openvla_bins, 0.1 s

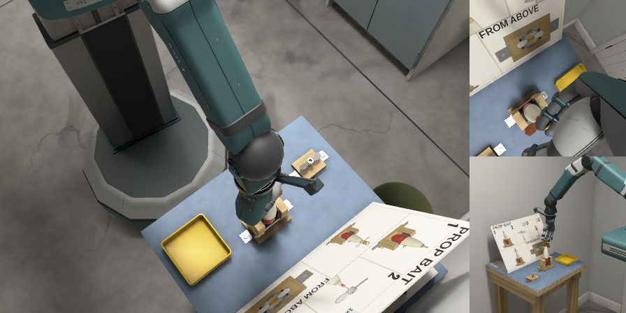R 67 71 879, 40 -12 91, -50 80 33, 21, tips 15 8 124, 20 43 118, 4 45 116. Camera 1022, -2 -39 -92

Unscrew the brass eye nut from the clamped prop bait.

128 128 128 128 120 109 56 128 128 128 128 128 128 129 127 128
